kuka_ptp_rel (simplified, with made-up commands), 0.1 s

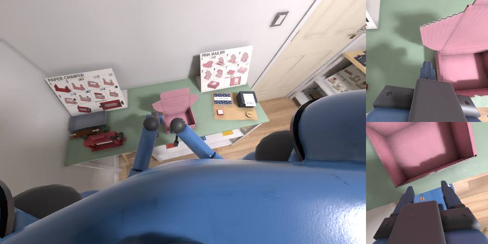R joints -34 -7 112 -10 -95 41, 392 -54 896, 24 -4 -97, -17 -99 0, 68. L joints -25 -5 110 -14 -69 11, 512 74 933, 62 -3 -79, -20 -97 -11, 0. Torso joints 764. Base. Camera 90 -14 1668, 42 -10 -90, -22 -97 0

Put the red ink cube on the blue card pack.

R: PTP_REL {A1 0.41, A2 -0.11, A3 0.05, A4 0.20, A5 0.16, A6 -0.34}
L: PTP_REL {A1 -0.30, A2 0.24, A3 -0.25, A4 -0.26, A5 -0.13, A6 0.26}
L: GRIP(0.3)
SET_base({forward 1.0, left -3.8, turn_left 0.00})
